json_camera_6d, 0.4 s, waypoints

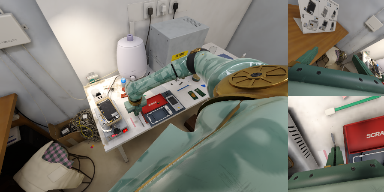R -44 102 731, 0 63 78, 88 -38 30, 3. L -450 472 146, -62 -27 74, 57 -80 18, 110. Base. Head -46 51. Camera 656, 0 -62 -78
{"right": {"position": [-0.044, 0.102, 0.731], "rotation": [-0.482, -0.680, 0.552, 0.876, -0.377, 0.300], "gripper": 0.003}, "left": {"position": [-0.450, 0.472, 0.146], "rotation": [-0.542, -0.534, -0.649, 0.570, -0.801, 0.182], "gripper": 0.110}, "base": [0.000, 0.000, 0.000], "head": [-0.807, 0.896]}

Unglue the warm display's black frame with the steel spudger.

{"right": {"position": [-0.095, 0.009, 0.652], "rotation": [-0.772, -0.438, 0.460, 0.630, -0.625, 0.461], "gripper": 0.000}, "left": {"position": [-0.450, 0.472, 0.146], "rotation": [-0.542, -0.534, -0.649, 0.570, -0.801, 0.182], "gripper": 0.110}, "base": [0.000, 0.000, 0.000], "head": [-0.806, 0.896]}
